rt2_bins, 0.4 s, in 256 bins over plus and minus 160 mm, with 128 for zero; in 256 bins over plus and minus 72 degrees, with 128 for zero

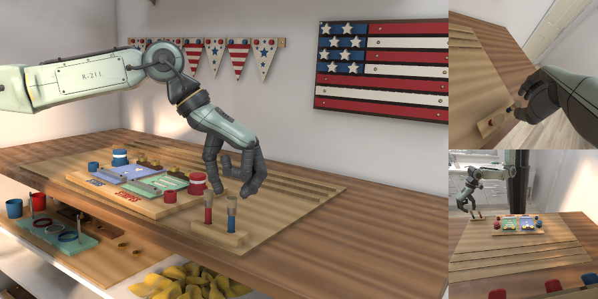R 543 -181 122, 0 0 -100, 81 -59 0, 32, tips 20 31 149, 31 82 150, 8 82 150, -13 48 80. Base. Camera 192 -825 380, 45 86 -24, 89 -45 2

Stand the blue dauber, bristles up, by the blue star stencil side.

0 128 128 106 128 128 128 184 128 128 128 128 128 128 128 128 128 128 128 128 128 128 128
